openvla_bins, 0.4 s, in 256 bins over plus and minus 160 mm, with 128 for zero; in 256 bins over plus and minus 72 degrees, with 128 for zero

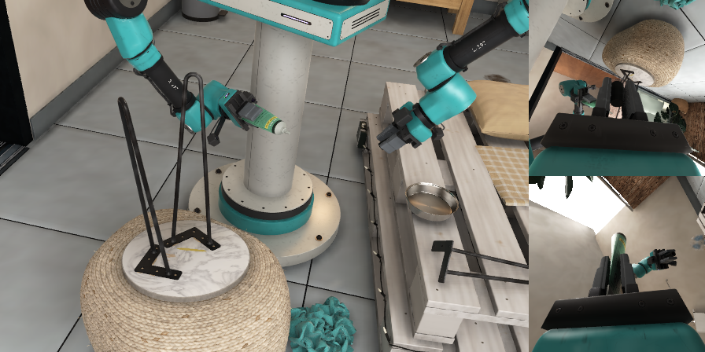R -18 -144 1280, 61 34 -72, 46 58 67, 14. L 300 -82 1290, -70 55 46, 11 72 -68, 20. Camera 1221, 9 -80 -59

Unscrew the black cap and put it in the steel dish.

133 143 134 122 118 146 31 189 144 173 164 96 74 37
